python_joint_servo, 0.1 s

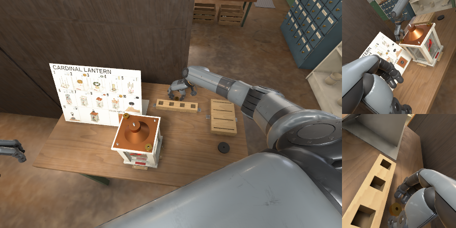R joints 36 40 -45 56 89 -42 -51, 632 -283 872, 0 0 -100, 67 75 0, 35, tips 17 21 123, 26 73 124, 6 73 125, -13 40 67. L joints 94 124 -122 120 -47 46 104, 385 329 1168, -1 1 -100, -50 87 1, 45, tips 17 -16 123, 26 -77 125, 6 -77 125, -13 -40 66. Torso joints 853. Base. Head -23 57. Camera 114 -27 1594, 50 -21 -84, -39 -92 0
right.servo_j([0.630, 0.697, -0.787, 0.976, 1.548, -0.739, -0.896])
right.gripper.move(0.035)
right.move_thumb(0.017, 0.021, 0.123)
right.move_index(0.026, 0.073, 0.124)
right.move_middle(0.006, 0.073, 0.125)
right.move_ring(-0.013, 0.040, 0.067)
left.servo_j([1.636, 2.161, -2.122, 2.094, -0.816, 0.796, 1.819])
left.gripper.move(0.045)
left.move_thumb(0.017, -0.016, 0.123)
left.move_index(0.026, -0.077, 0.125)
left.move_middle(0.006, -0.077, 0.125)
left.move_ring(-0.013, -0.040, 0.066)
torso.move(0.853)
base.move(0.000, 0.000, 0.000)
head.move(-0.401, 1.001)

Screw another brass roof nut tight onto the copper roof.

right.servo_j([0.633, 0.682, -0.785, 0.951, 1.551, -0.734, -0.913])
right.gripper.move(0.029)
right.move_thumb(0.017, 0.023, 0.123)
right.move_index(0.026, 0.069, 0.124)
right.move_middle(0.006, 0.067, 0.125)
left.servo_j([1.636, 2.163, -2.122, 2.095, -0.817, 0.796, 1.819])
left.move_index(0.027, -0.077, 0.125)
base.move(0.000, 0.000, 0.001)
